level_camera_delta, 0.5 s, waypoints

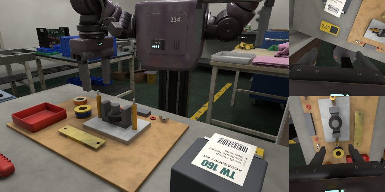R -133 159 509, 0 100 1, -54 0 -84, 64. L 179 37 430, 0 100 0, -94 0 34, 110. Base. Camera 288, 0 36 93, 100 1 0

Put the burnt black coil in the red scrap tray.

R554530465499500500500 L501501499 B500500500
